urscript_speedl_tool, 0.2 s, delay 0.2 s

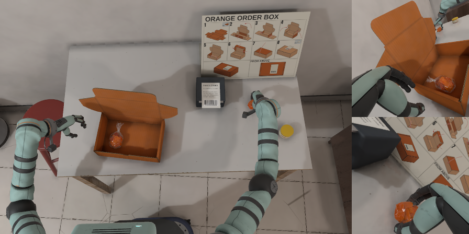R 300 1306 529, 0 100 0, 3 0 100, 41, tips 13 11 104, 17 64 105, 4 64 105. L -396 1170 374, 25 96 -10, -59 8 -80, 33, tips 13 -17 104, 18 -62 106, 4 -62 105. Base. Camera 1326, -2 94 34, 100 3 0

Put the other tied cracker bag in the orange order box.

speedl(in_tool([0.017, -0.013, -0.164, 0.00, 0.00, 0.00]), a=5) # right
rq_move(131) # right
set_thumb([0.000, 0.000, 0.000]) # right
set_index([0.000, 0.000, 0.000]) # right
set_middle([0.000, 0.000, 0.000]) # right
speedl(in_tool([0.000, 0.000, 0.000, 0.00, 0.00, 0.00]), a=5) # left
rq_move(151) # left
set_thumb([0.000, 0.000, 0.000]) # left
set_index([0.000, 0.000, 0.000]) # left
set_middle([0.000, 0.000, 0.000]) # left
set_base([0.000, 0.000, 0.00])
